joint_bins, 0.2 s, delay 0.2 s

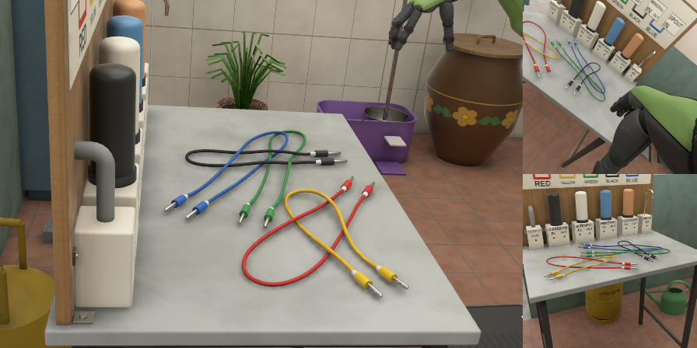R joints -9 0 143 -97 0, 373 -157 984, 0 0 -100, 100 0 0, 96, tips 15 -12 123, 21 106 124, 4 106 125, -13 107 122. Torso joints 799. Base. Camera 1016 1192 1317, -21 -89 -41, -98 19 9

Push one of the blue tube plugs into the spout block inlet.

128 128 128 128 128 228 128 128 128 125 128 128 128 94 116 128 94 123 128 128 128 128
